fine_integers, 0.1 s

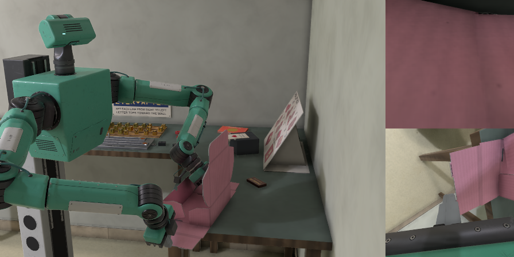R 588 -308 30, 0 50 -87, 0 87 50, 0. L 622 86 18, 72 -2 -69, 2 100 0, 2. Base. Camera 1064 -1329 714, -34 89 -29, 93 36 -1
58788,-30800,3013,44,30317,8137,0,62155,8634,1826,234,23329,-167,248,0,0,0

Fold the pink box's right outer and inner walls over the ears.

58907,-30787,2915,54,30334,8138,70,62110,8599,367,256,23588,-287,0,-9,-10,-1
